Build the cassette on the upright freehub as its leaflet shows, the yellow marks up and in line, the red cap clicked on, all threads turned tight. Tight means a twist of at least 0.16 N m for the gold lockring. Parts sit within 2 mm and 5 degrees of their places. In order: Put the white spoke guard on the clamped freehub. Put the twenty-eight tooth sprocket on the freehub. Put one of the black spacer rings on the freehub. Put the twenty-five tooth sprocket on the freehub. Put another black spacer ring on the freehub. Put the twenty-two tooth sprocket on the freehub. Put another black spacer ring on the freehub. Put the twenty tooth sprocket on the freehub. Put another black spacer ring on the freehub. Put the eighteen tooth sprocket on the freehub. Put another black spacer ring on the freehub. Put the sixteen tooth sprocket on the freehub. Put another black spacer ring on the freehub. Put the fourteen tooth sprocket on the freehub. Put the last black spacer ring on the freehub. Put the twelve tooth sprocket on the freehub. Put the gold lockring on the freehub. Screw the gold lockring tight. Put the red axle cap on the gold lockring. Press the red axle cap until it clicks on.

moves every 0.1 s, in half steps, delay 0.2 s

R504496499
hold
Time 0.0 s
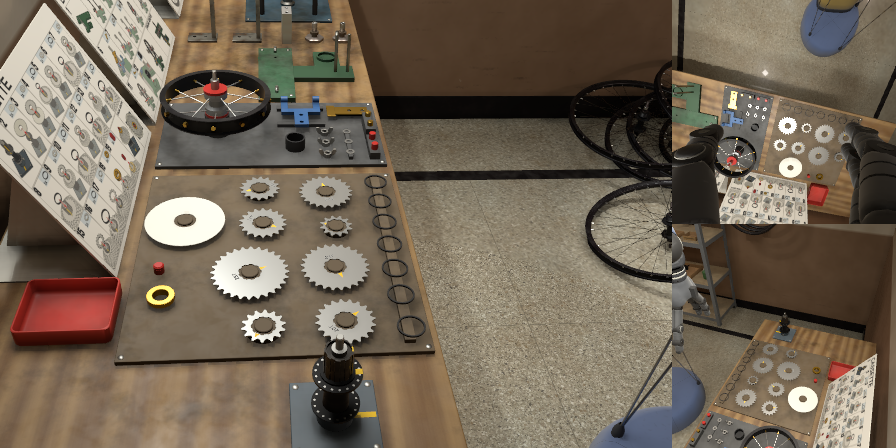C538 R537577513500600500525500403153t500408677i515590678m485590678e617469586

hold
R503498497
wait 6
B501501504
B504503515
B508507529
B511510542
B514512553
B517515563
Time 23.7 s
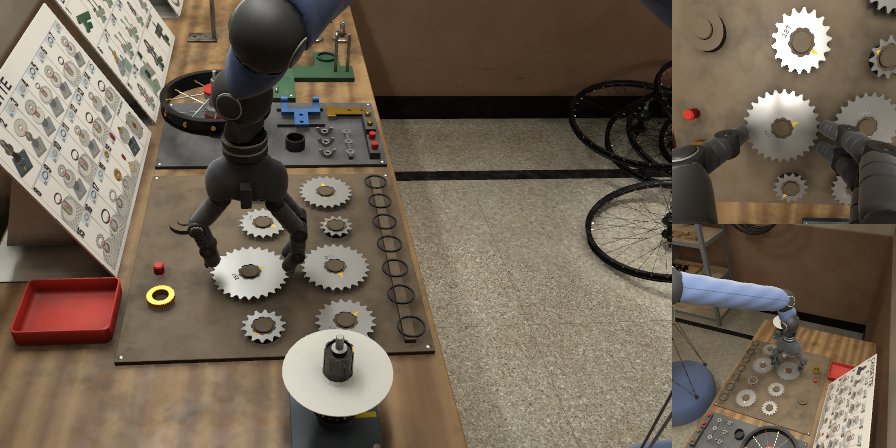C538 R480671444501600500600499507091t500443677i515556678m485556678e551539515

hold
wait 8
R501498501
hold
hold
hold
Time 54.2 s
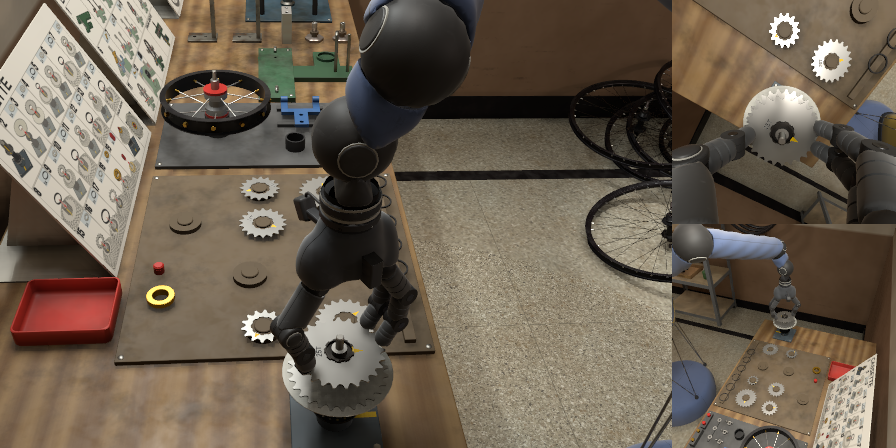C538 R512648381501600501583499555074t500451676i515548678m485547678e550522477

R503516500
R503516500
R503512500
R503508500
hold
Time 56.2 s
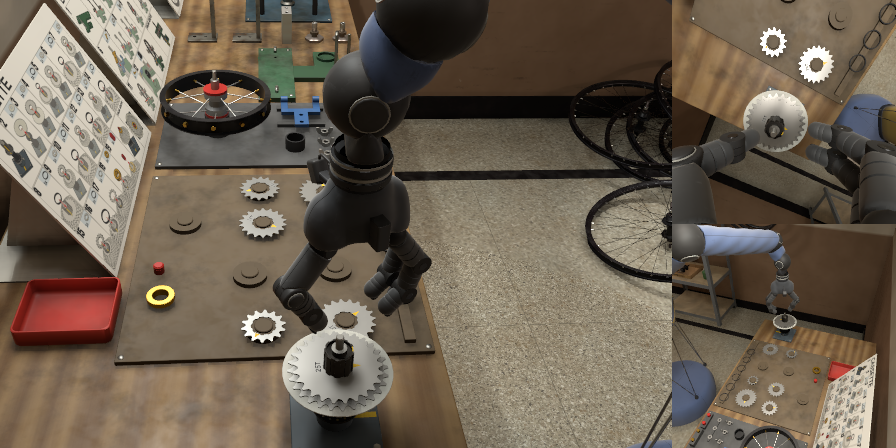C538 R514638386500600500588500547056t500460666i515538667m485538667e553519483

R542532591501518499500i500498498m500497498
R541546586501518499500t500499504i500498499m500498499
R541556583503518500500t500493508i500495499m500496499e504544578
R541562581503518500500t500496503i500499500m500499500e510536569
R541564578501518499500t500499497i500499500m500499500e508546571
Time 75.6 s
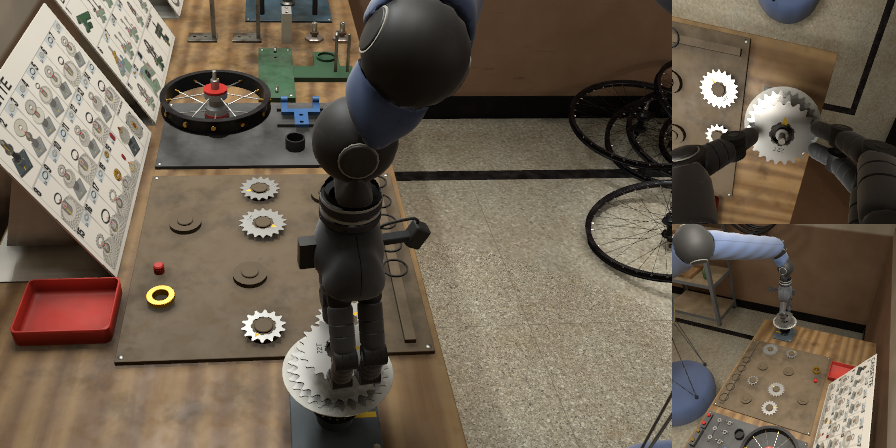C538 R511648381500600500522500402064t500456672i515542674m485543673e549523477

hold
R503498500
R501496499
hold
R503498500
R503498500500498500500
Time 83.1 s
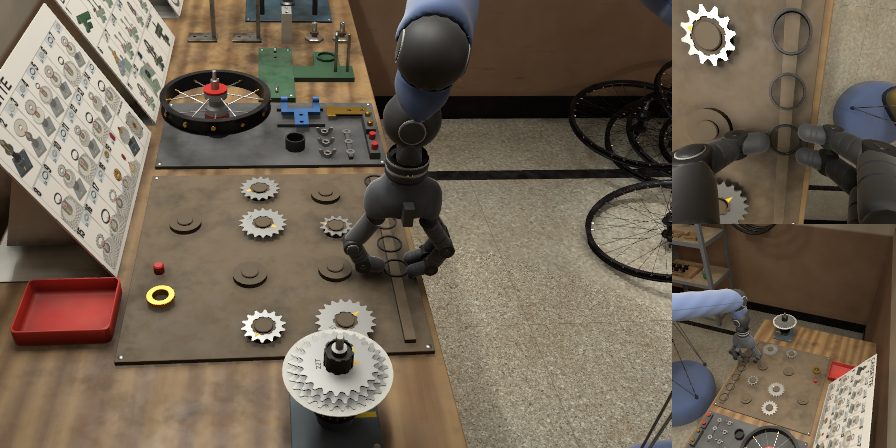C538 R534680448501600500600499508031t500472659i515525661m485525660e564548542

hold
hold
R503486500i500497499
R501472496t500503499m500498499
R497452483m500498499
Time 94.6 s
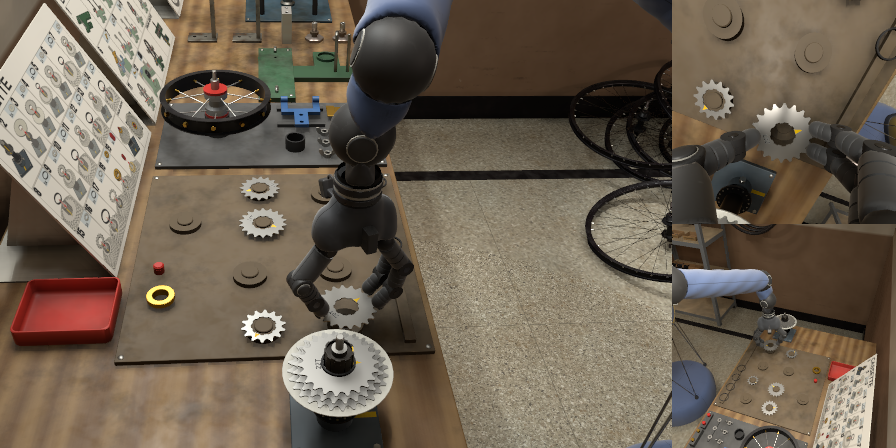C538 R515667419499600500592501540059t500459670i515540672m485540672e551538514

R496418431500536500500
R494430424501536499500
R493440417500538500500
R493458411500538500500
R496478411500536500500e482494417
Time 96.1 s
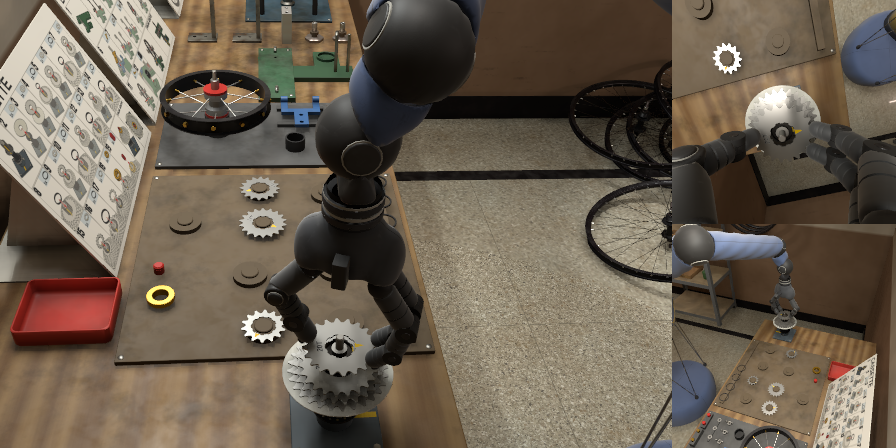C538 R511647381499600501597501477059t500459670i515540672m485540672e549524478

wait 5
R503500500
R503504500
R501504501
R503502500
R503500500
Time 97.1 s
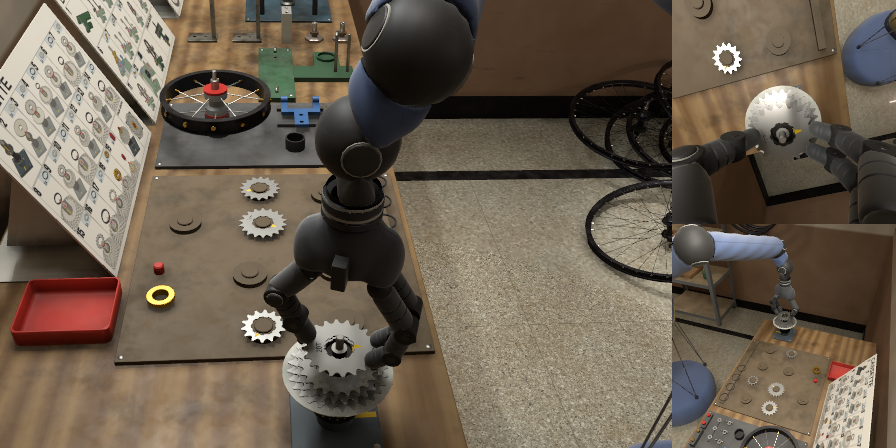C538 R511648381499600501597501477059t500459670i515540672m485540672e549524478

hold
R503502500
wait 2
R504498501
R504496501499502501500
R506496500
R506496500500500500500
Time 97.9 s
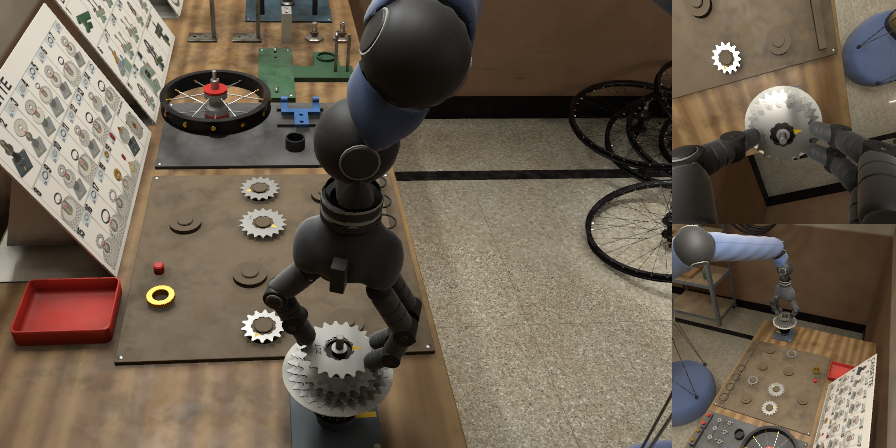C538 R511648381499600501597501477059t500459670i515540672m485540672e548524478

R503496500
hold
R503498500
R504498499500502500500
hold
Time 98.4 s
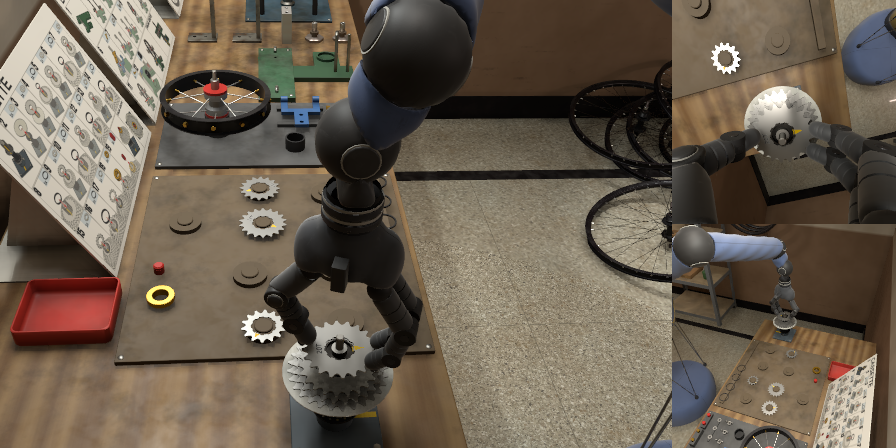C538 R511648381499600500597501476059t500459670i515540672m485540672e549525479

R503500500500500500500
hold
hold
hold
R503500500
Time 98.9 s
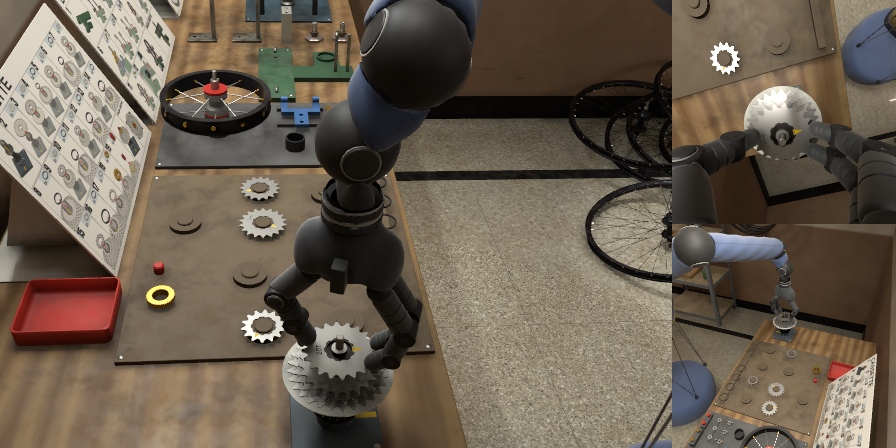C538 R511649381499600500597501476059t500459670i515540672m485540672e548525478

R503506500
R503512500
R503516500
R503514500
R503508500
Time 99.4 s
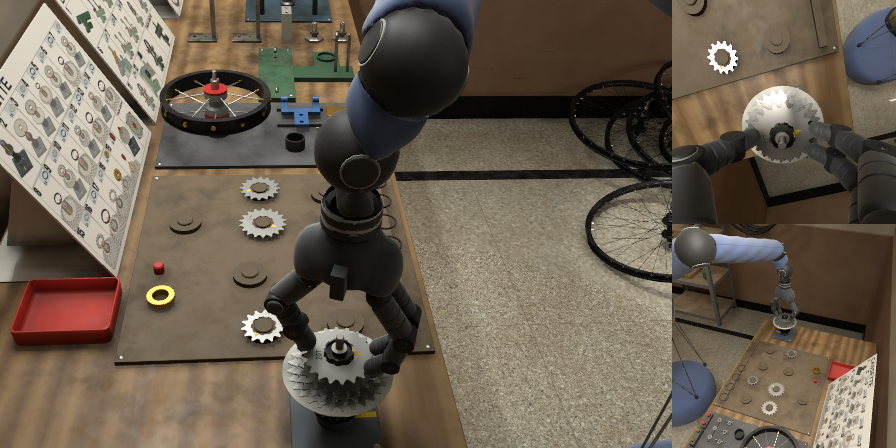C538 R511651381500600500597500476059t500459670i515540672m485540672e548526478

hold
hold
R503498500500498500500i500495499
Rt500504500i500497500m500497500
Rt500499503i500502503m500502503
R503494500t500496504i500505504m500505504
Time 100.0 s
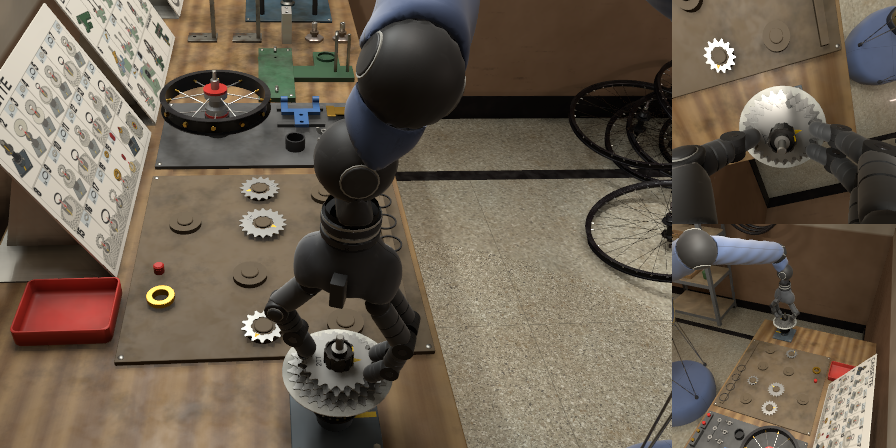C538 R511653381500600500597500476059t500459670i515540672m485540672e547527478

R503486500t500495504m500506504
R503476500t500495503i500504502
R504452501t500496501m500501500
R506434506500498500500t500502496i500496494m500495494e514482514
R508438520500494500500t500508490i500488484m500488484
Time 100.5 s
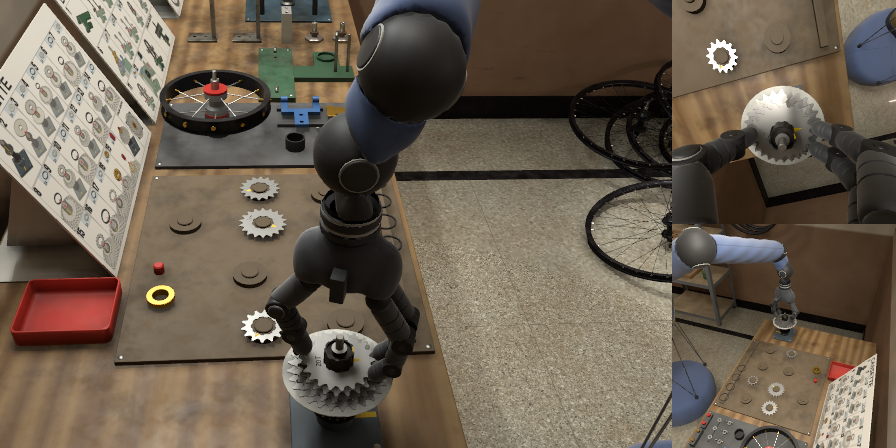C538 R511651381500600500597500477069t500454674i515545676m485546676e548525478

R513454538500492500500t500512485i500488485m500488485
R520478565500490500500t500511488i500491490m500491490
R525498588500490500500t500507493i500498497m500498497
R528512599501492499500t500503499i500499499m500499499
R528522599501492499500t500497507i500497499m500497499e507540592
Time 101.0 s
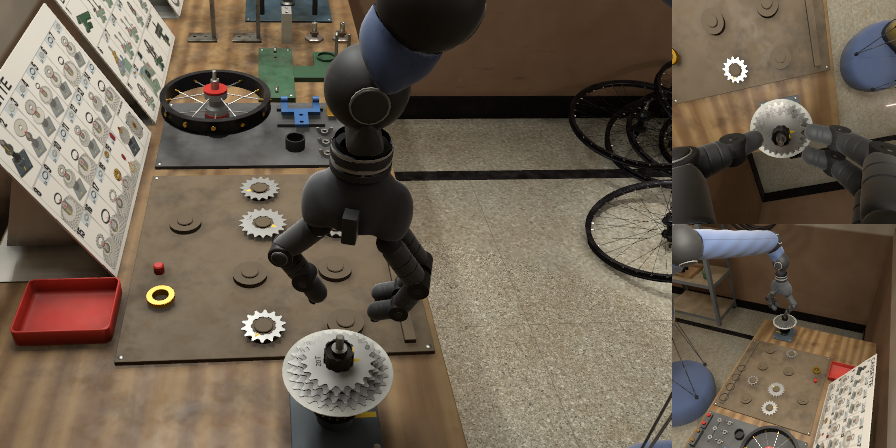C538 R513638387499600499598500481048t500463663i515533662m485533661e553521489

R528530596503490500500t500492507i500499500m500499500e506550593
R528534596503490500500t500501498i500499500
R530536595501490499500t500502495i500499500m500499500
R528538593501492499500t500503494i500500501m500500501
R527538592503492500500t500501498i500499500m500499500
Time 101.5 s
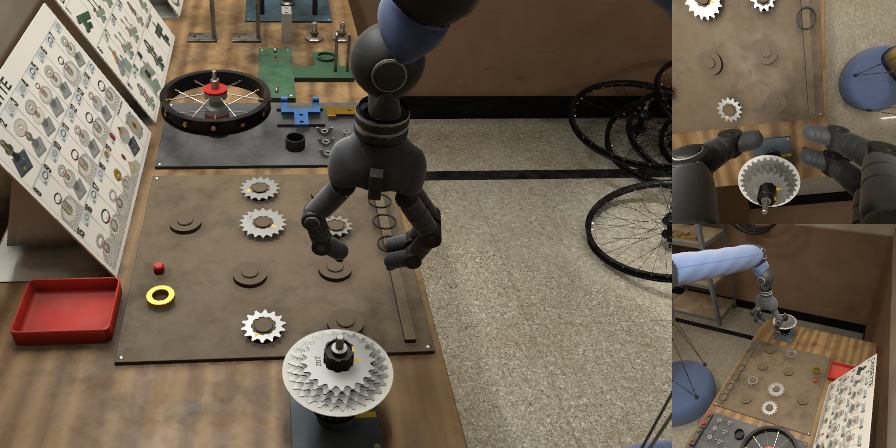C538 R521645416500600499600500491044t500463664i515530660m485530660e556532517

R525534588503492500500t500502499i500501500m500501500e516586586
R521528572503492500500e513584572
R517522554
R513516544503496500500e513542535
R513514541503496500500e518524533
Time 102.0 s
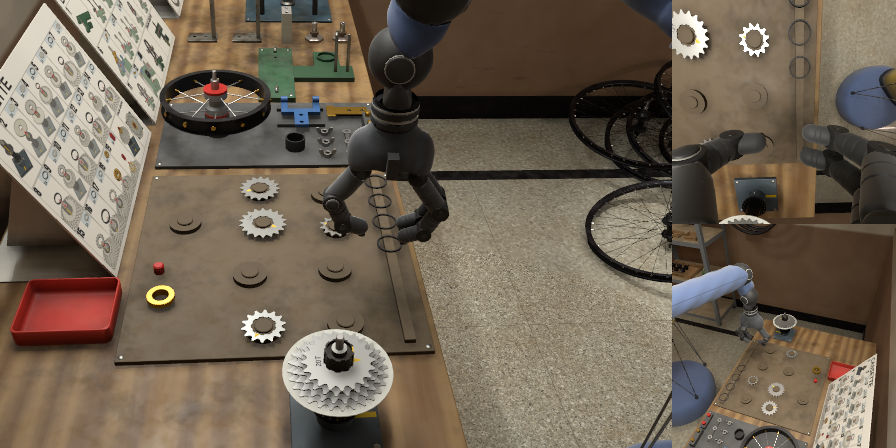C538 R527656440500600498600500499040t500468658i515530660m485530660e561554542

R514516542503496500500i500499500e523512531
R514522542503496500500m500499500e524502527
R514524542503496500500e530486527
R514526540500496500500e535466521
R514530540500496500500e537448514
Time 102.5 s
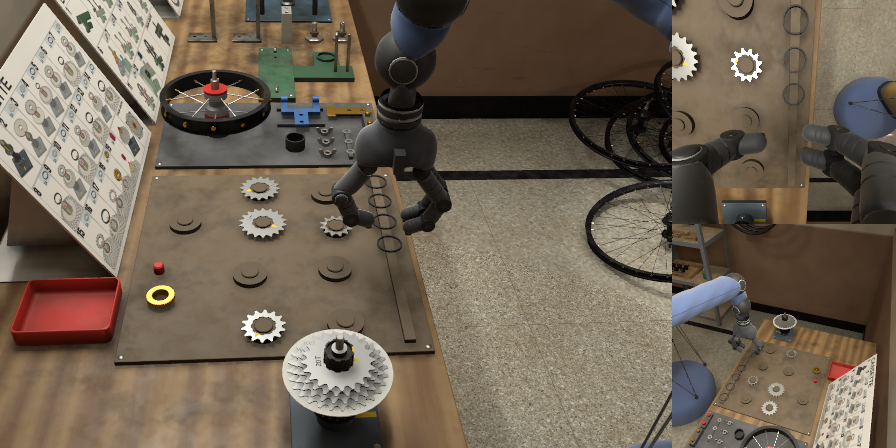C538 R530661452500600500600500503040t500468658i515530660m485531660e566561552

R513540538500494500500e533440504
R511544531500494500500e520466503
R507536518e507498504
R504526507
R501516501
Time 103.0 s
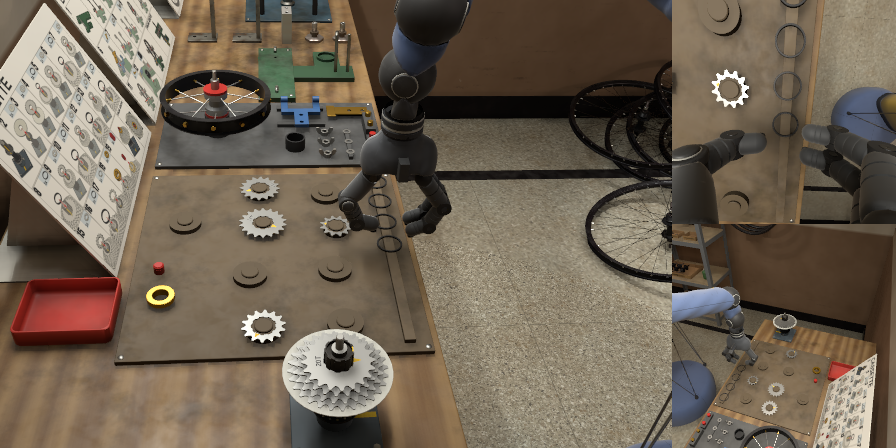C538 R533672462501600500600499508039t500468658i515530660m485530660e574549555

R501506499
R504500499
hold
hold
hold
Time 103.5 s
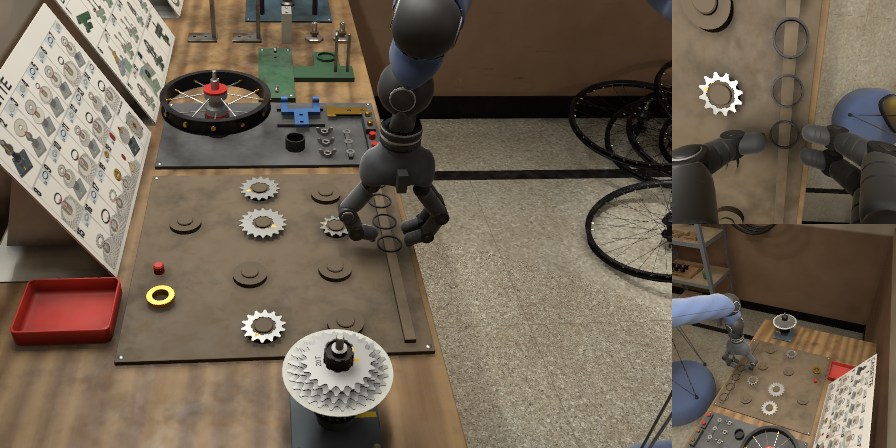C538 R533677463501600500600499508039t500468658i515530660m485530660e574551555

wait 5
R501506499
R501516499
R500516500
R501510501
hold
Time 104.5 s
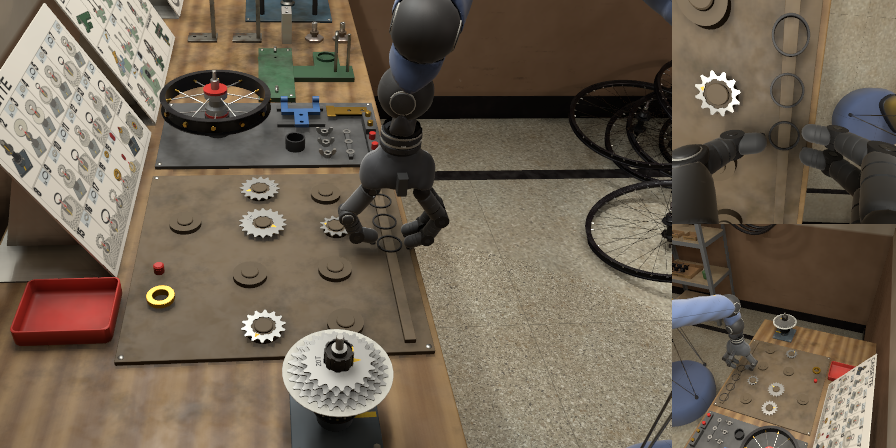C538 R533679463501600500600499508039t500468658i515530660m485530660e573552555

R504498499
hold
Rt500505500i500495500m500495500
hold
Ri500495500m500495500
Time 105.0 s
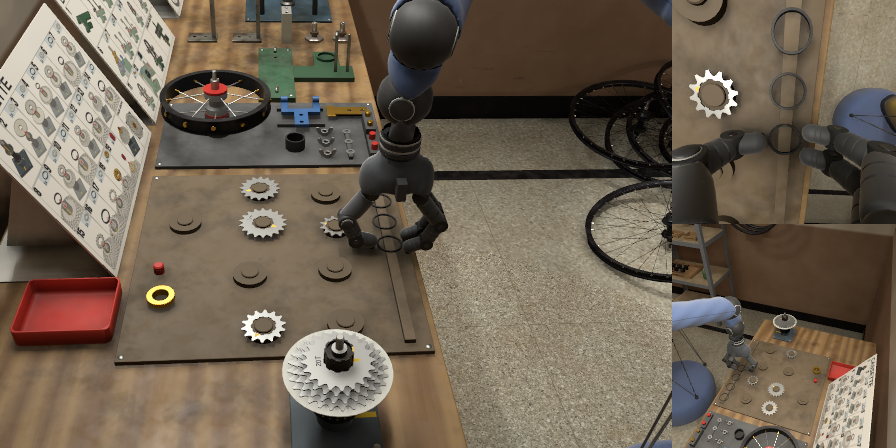C538 R533681463501600500600499508039t500468658i515530660m485530660e572553555

Rt500499500i500496500m500496500
Rt500499499i500499499m500500499
Rt500501499i500499499m500499499
Ri500499499
Rt500503500i500498500m500498500
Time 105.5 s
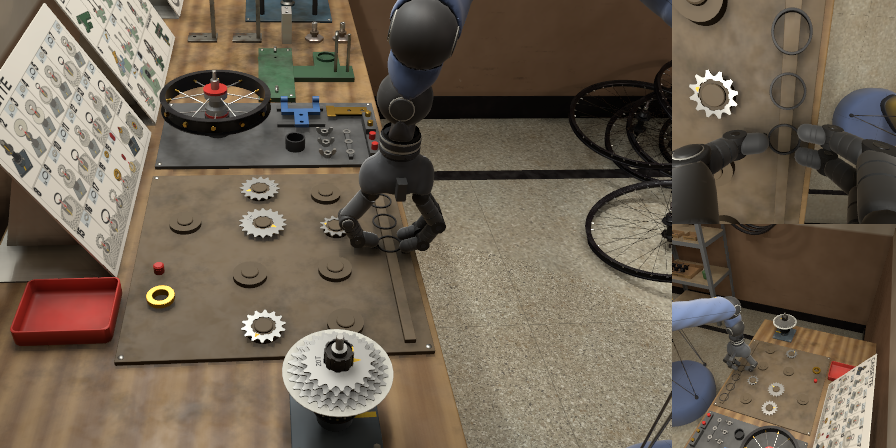C538 R533680463501600500600499508031t500471658i515525660m485524659e572553555

hold
R503498500
Ri500497499
Rt500503499
hold
R503492500
R503482500
R500462489
R496442473e499456476
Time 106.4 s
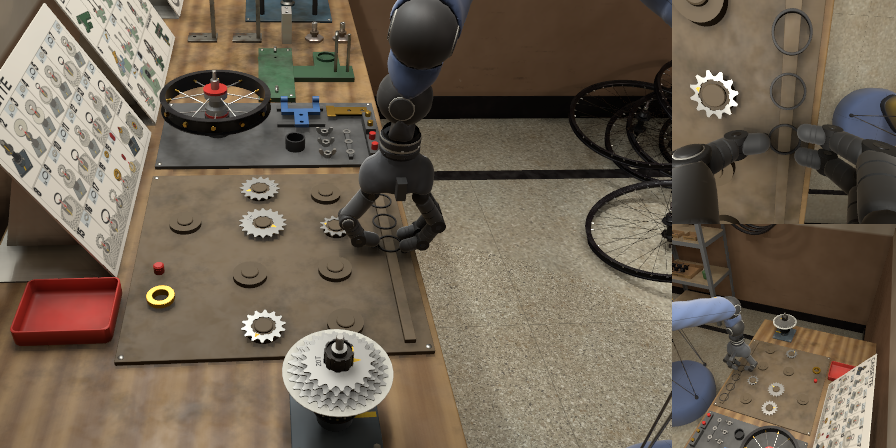C538 R533680463501600500600499508029t500472658i515524660m485524660e573553555

R492436455e490438456
R486444438500502500500e476458448
R482452428
R480460426500502500500t500503499m500497499
R482464425500504500500
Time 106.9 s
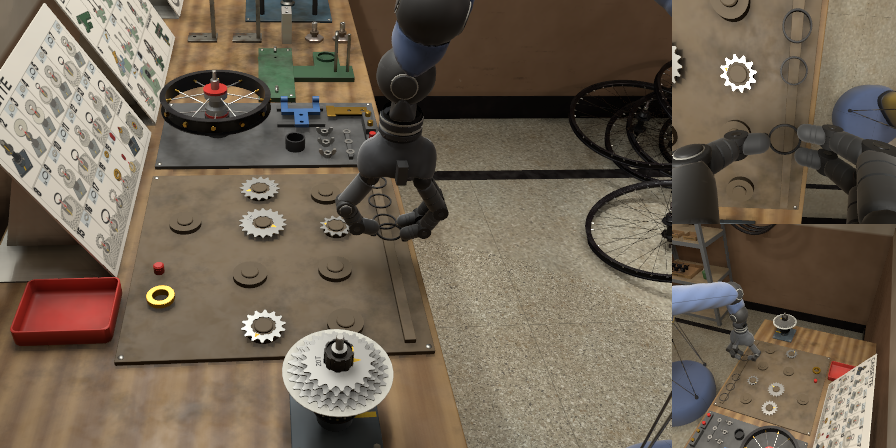C538 R531667454500600500600500508029t500472658i515524660m485524660e571542546

R480464421
R479462411497502500500
R476460405497502500500
R477460404497504500500
R477460404
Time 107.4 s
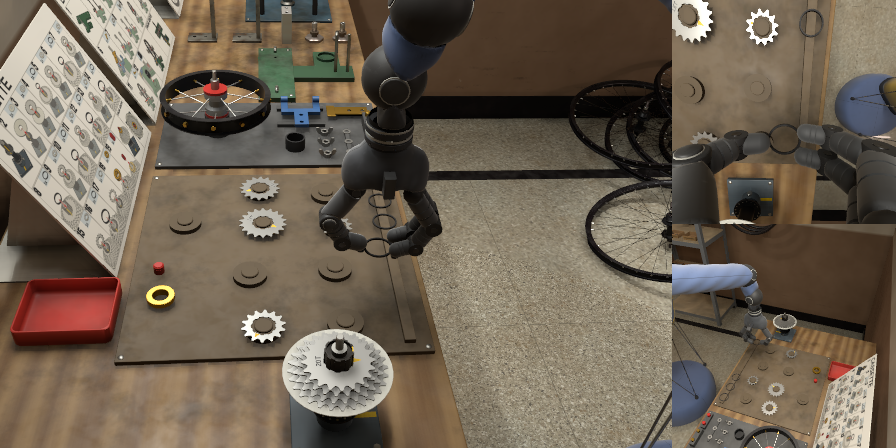C538 R524657432501600501600499505029t500472658i515524660m485524660e562530525

R476458405499502501500e477482421
R475458404499502501500
R475462404497504500500
R477468407
R477474409499504501500
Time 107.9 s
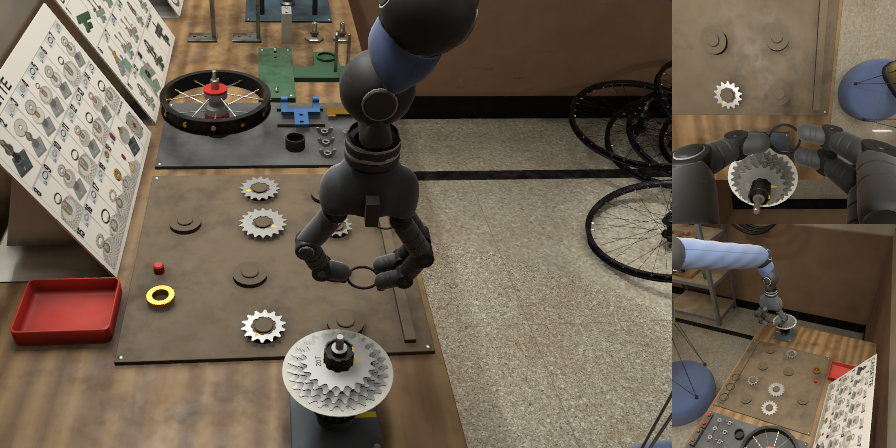C538 R517647405501600501600499503029t500473658i515524660m485523660e557520499

R482490422
R489510443e476522453
R494526469e470538482
R497528489
R501522496
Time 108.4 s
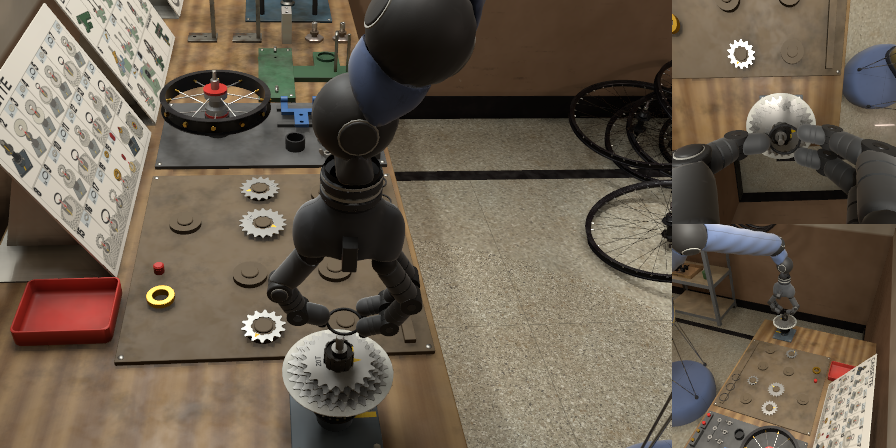C538 R512644383501600501600499500029t500473658i515524660m485523660e553517477

R504514499
R503506500499502501500
hold
hold
hold
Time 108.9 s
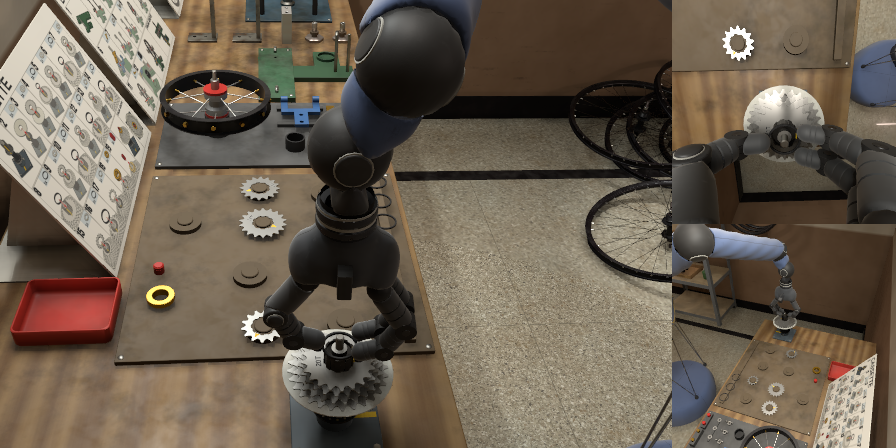C538 R511650381501600500600499499029t500473658i515524660m485523660e550522476

hold
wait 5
R506498500
R506502500
R504506501
R503504500
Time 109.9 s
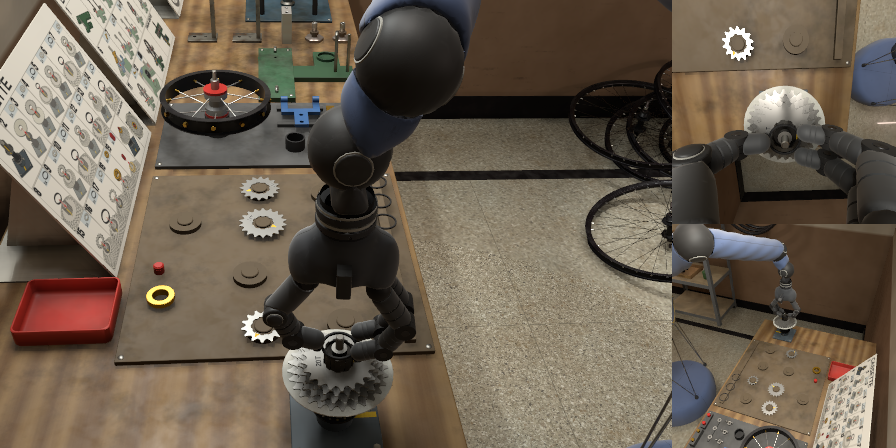C538 R511650381501600500600499499029t500473658i515524660m485523660e550522476

R503502500
R503500500
R503502500
R503504500
R503508500
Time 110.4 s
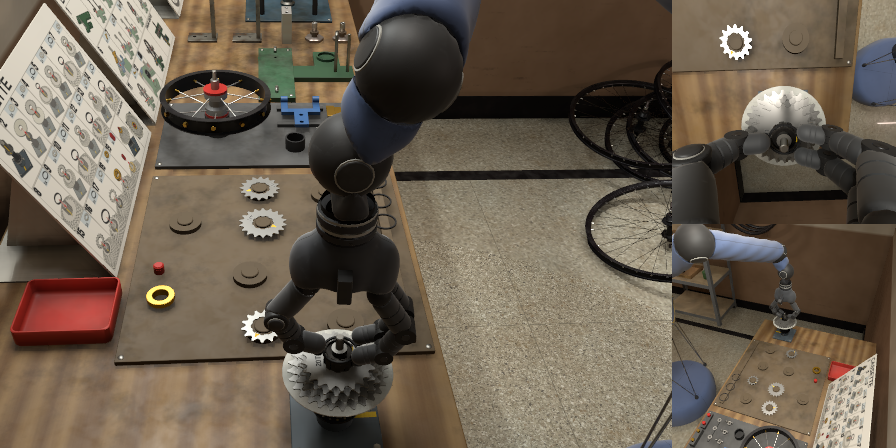C538 R511652381501600500600499499029t500473658i515524660m485523660e550522476

R503508500
R503508500
R503508500
R503506500
hold
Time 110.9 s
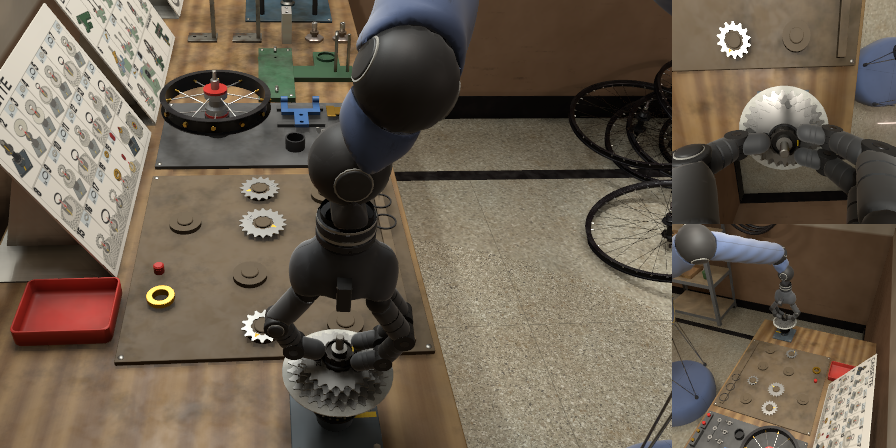C538 R511655381501600500600499499029t500473658i515524660m485523660e549524475

hold
hold
R503496500500498500500t500502499i500499500m500499499
R503496500500496500500t500501500i500499500m500499500
R503496500500500500500t500498500i500502500m500502500
Rt500497500i500503500m500503500
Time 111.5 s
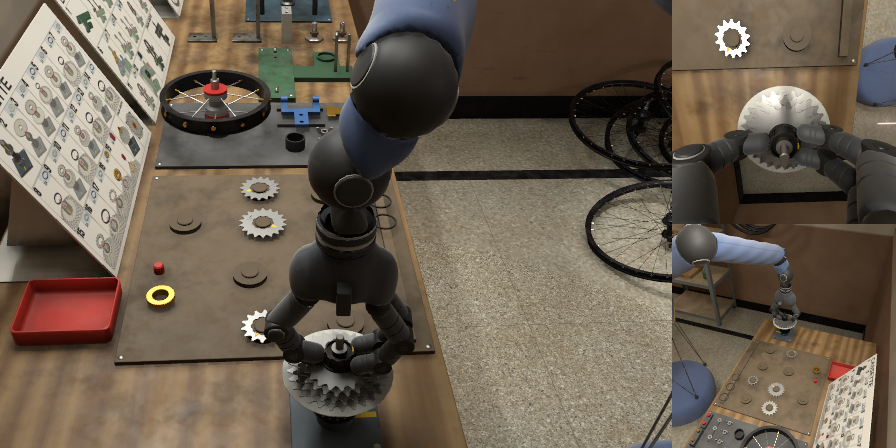C538 R511656381501600500600499500029t500473658i515524660m485523660e549524475

R503496500500500500500t500495500i500505500m500505500
Rt500501500i500501500m500501500
R503486500t500494500i500507500m500508500
R503472500t500491507i500510507m500510507
R503450500500502500500t500488510i500509507
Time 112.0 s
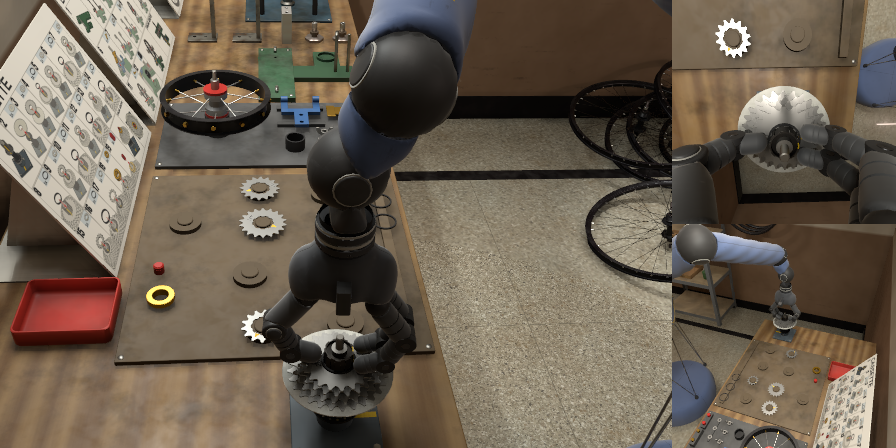C538 R511656381501600500600499500036t500469659i515528660m485527660e549524475

R503434503i500507507m500507507
R499434516t500495505i500505505m500505505
R494450534501502501500t500496502
R484474561t500499500e504506552
R477494582500502500500
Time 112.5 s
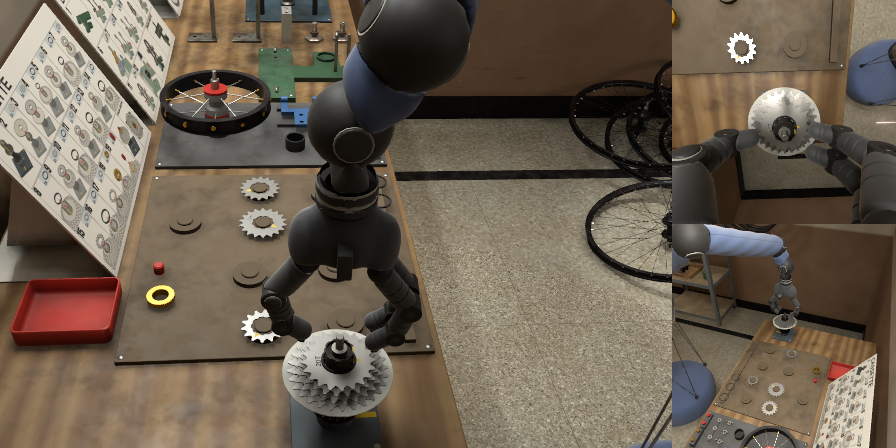C538 R510643382501600500600499499060t500457669i515539668m485539668e553518478

R472508596500504500500t500503499
R472514599t500502499
R472520596501502501500
R472524596
R473526598501502501500
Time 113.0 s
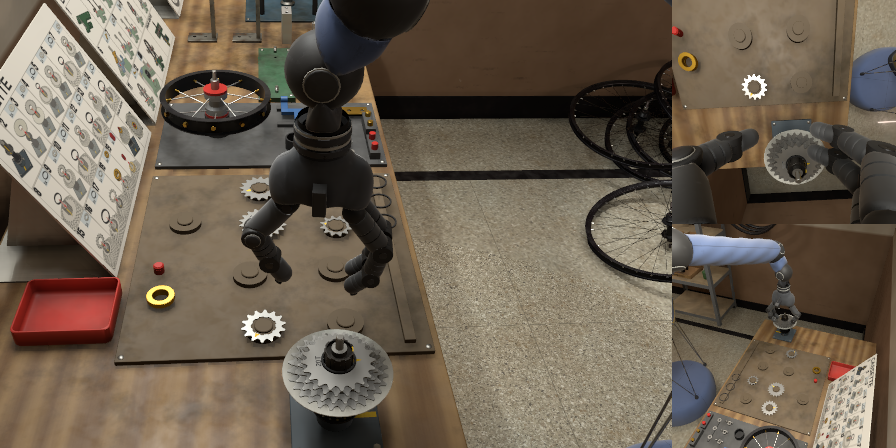C538 R504642404501600499600499497062t500457669i515541670m485541670e555522498

R473526598
R473526598503504503500
R472526596e506544562
R472526596
R472528599501502501500
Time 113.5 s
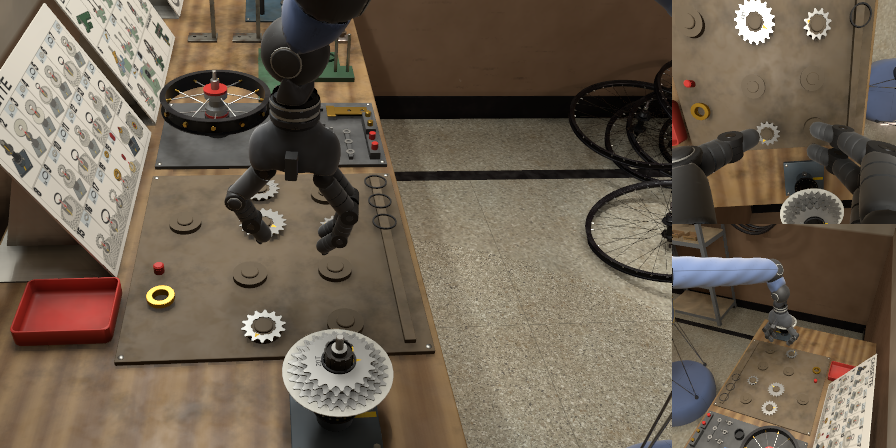C538 R496649429500600499600500495061t500458668i515541670m485541670e557531517

R473526595501504501500e517508537
R473528595e518498527
R473532592503502503500
R476542586
R480546568501502501500
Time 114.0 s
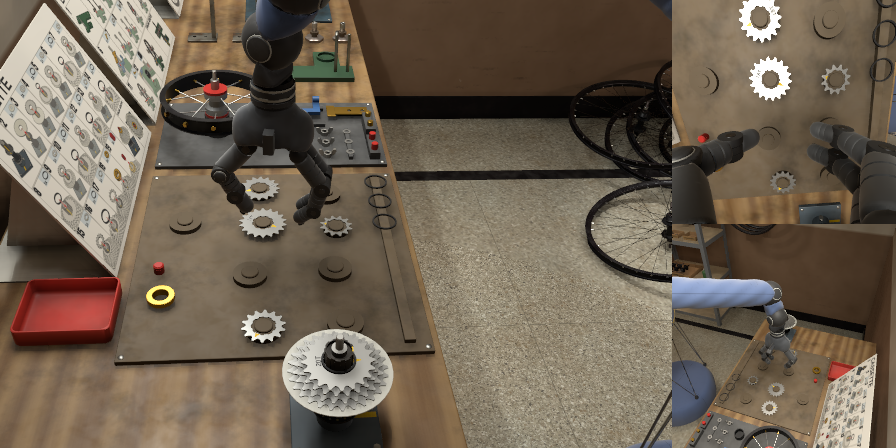C538 R487659458500600499600500492061t500458668i515541670m485541670e562538532

R489548545501502501500
R496540524
R500528508
R503516500
R503508500
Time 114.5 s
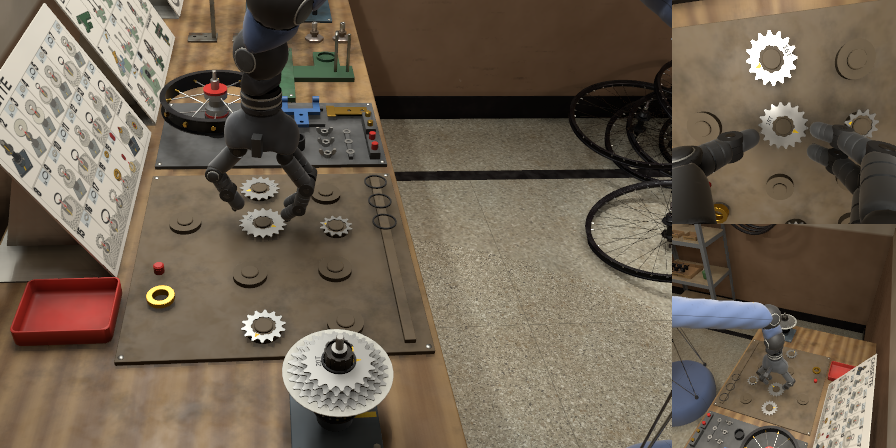C538 R482672474499600500600501491061t500458668i515541670m485541670e563546540

R503502500
hold
hold
hold
hold
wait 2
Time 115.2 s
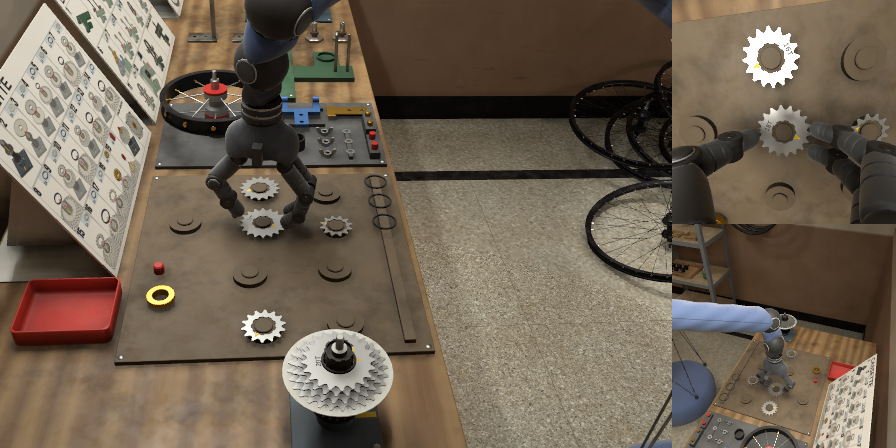C538 R482675474499600500600501491061t500458668i515541670m485541670e562548540

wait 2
R504506501
R506514503
R504514501
R503506500
R503500500
Rt500501498i500496494m500496494
R503502500t500504494i500496495m500497495
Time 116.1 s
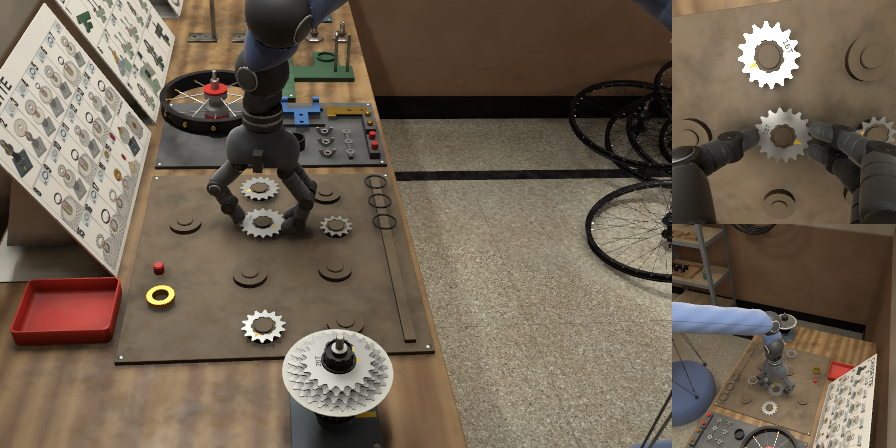C538 R482678474499600500600501491061t500458668i515541670m485541670e561550540

R503504500t500504499i500498500m500498500
Rt500505499i500498501m500497501
Rt500504501i500497501
Rt500505499i500496499m500496499
hold
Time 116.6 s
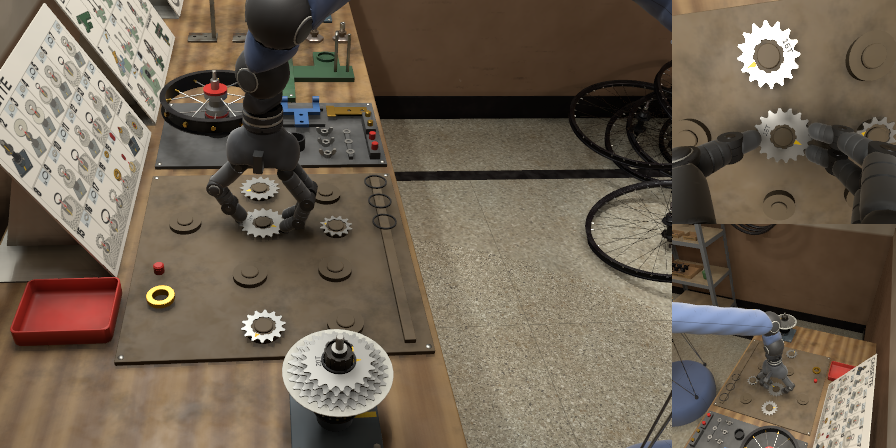C538 R482678474499600500600501491055t500461665i515538667m485538667e561550540

Rt500507497i500495498m500495498
hold
R503500500t500508497i500494498m500494498
R503490500
R506474497
R510452482500498500500
R516436465500494500500
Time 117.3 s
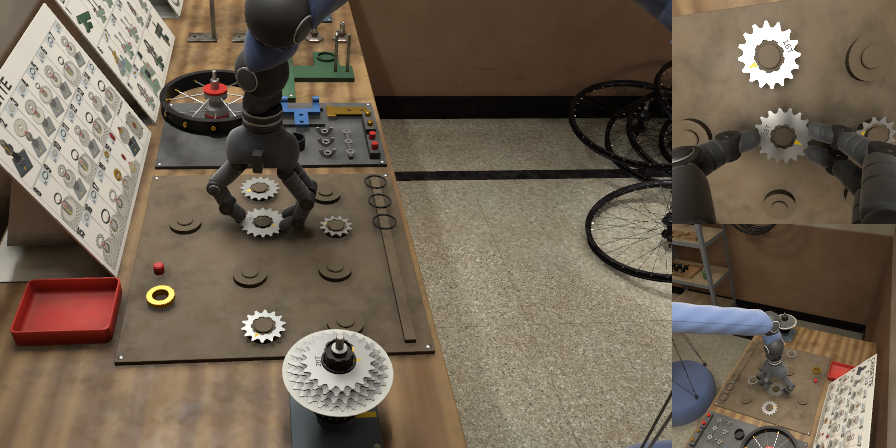C538 R482677474499600500600501491056t500460665i515538666m485538666e561550540

R523434441501490501500
R527442419500488500500
R531452410500486500500
R531460407500484500500
R533464405499484499500
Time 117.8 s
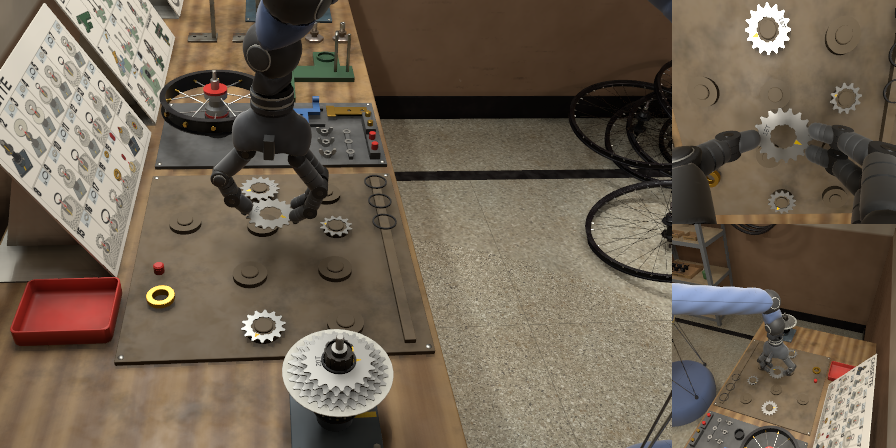C538 R487662459498600500600502499056t500460665i515538666m485538666e562540534

R533464405499484499500
R534462404499484499500
R534462404499486499500
R533464405497486500500
R533464405497484500500
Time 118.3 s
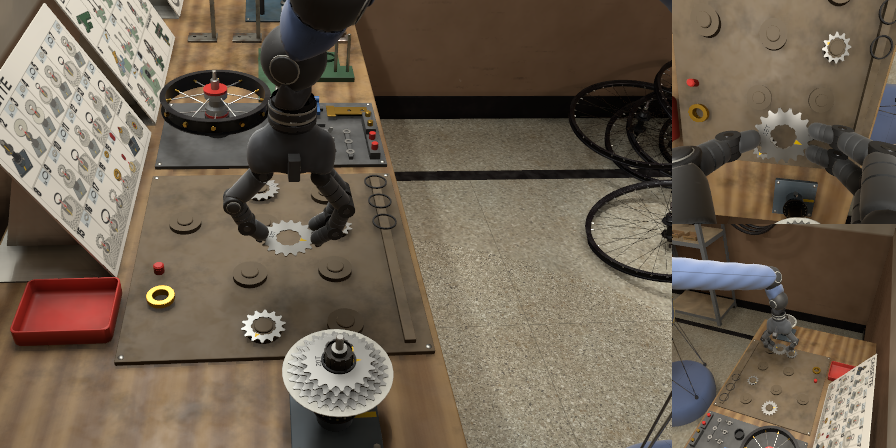C538 R495653433498600501599501514056t500460665i515538666m485538666e559529517

R533464405499484499500
R531464404499484499500
R531466404497486500500
R533468405497486500500
R533476405499484499500e489490432
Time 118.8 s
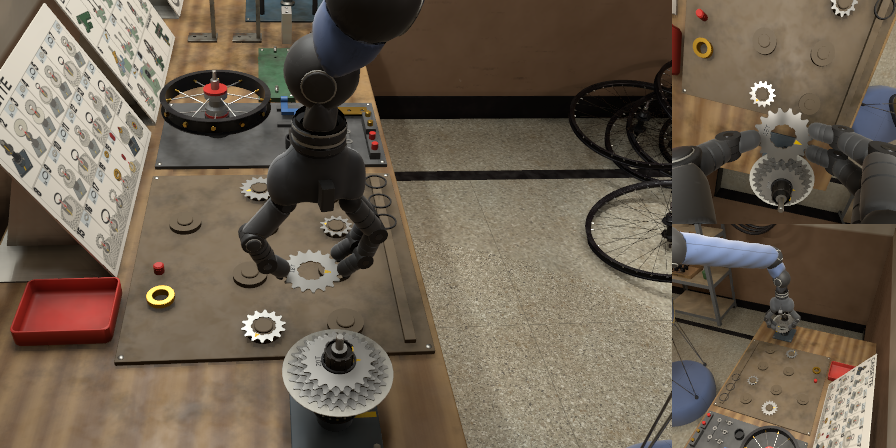C538 R503644407498600500596501528056t500460665i515538666m485538666e558518498

R531486410500484500500e475516441
R525504426499488501500e472526455
R518520451497492500500e477522466
R511524472
R507524490
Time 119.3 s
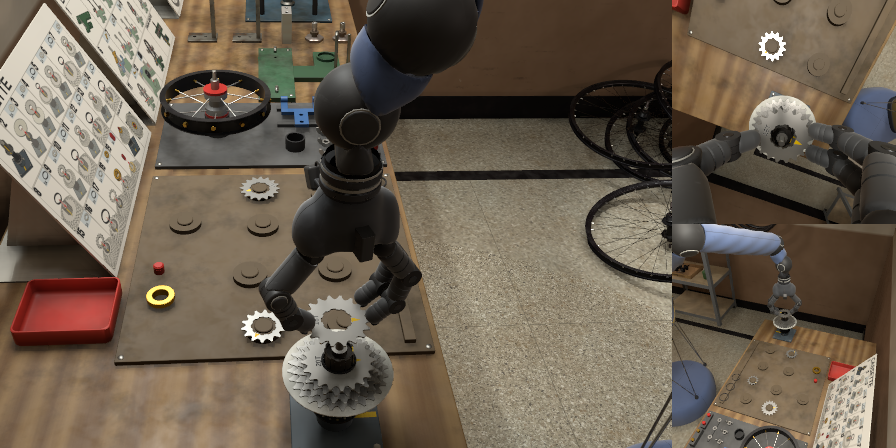C538 R510642384498600500592502540056t500460665i515538666m485538666e554516480

R504516499
R503510500
hold
hold
hold
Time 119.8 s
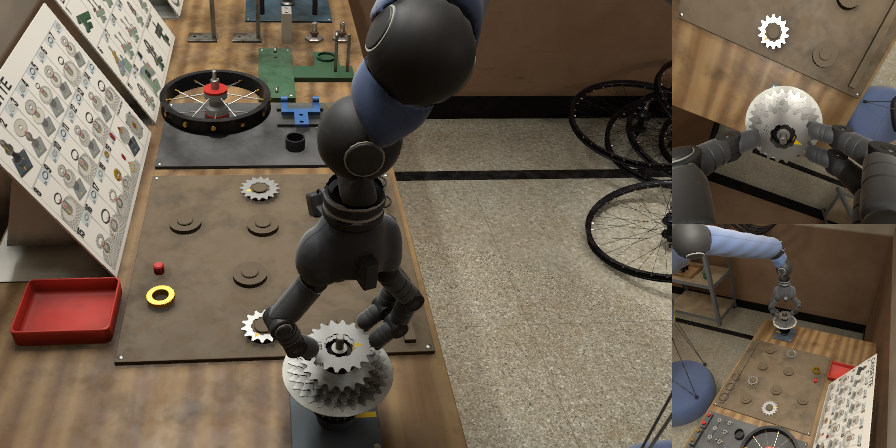C538 R511648381498600499591502541056t500460665i515538666m485538666e552519477

R503496500500498500500
hold
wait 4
R504500501
R503504503
R503504503
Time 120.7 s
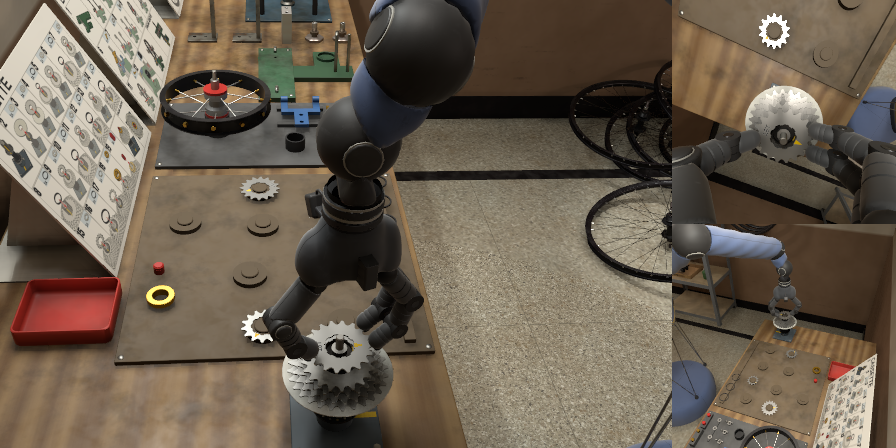C538 R511648381499600499591502542056t500460665i515538666m485538666e552519477

R503502500
R503500500
R503500500
hold
hold
